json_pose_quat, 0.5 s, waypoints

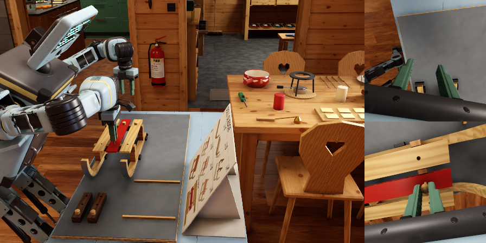R 406 -87 138, 1 0 -100, -1 -100 0, 14. L 382 326 168, 0 -1 -100, 94 -34 0, 44. Base. Camera 746 -1314 777, -5 91 -42, 100 5 -1
{"right": {"position": [0.406, -0.087, 0.138], "rotation": [0.000, -1.000, 0.005, -0.005], "gripper": 0.014}, "left": {"position": [0.382, 0.326, 0.168], "rotation": [0.002, 0.820, 0.572, -0.004], "gripper": 0.044}, "base": [0.000, 0.000, 0.000]}

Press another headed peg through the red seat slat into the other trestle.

{"right": {"position": [0.406, -0.087, 0.128], "gripper": 0.000}}
